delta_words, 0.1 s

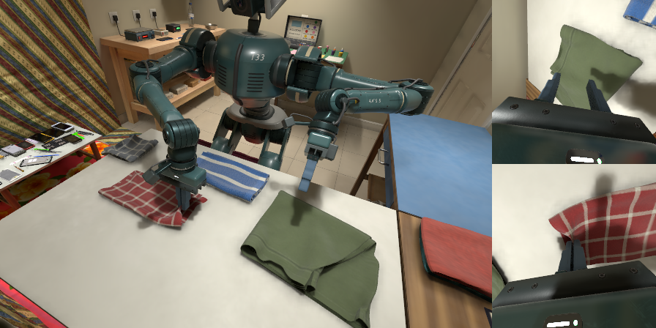R -134 484 421, -4 99 -10, -91 0 42, 2. L 168 379 405, -25 79 -56, 30 62 73, 51. Base. Camera 1275, 4 62 78, 100 -7 0

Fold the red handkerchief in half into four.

R left 11 up 21 away 4 tipnear 2 tipright 5 close 2 L right 0
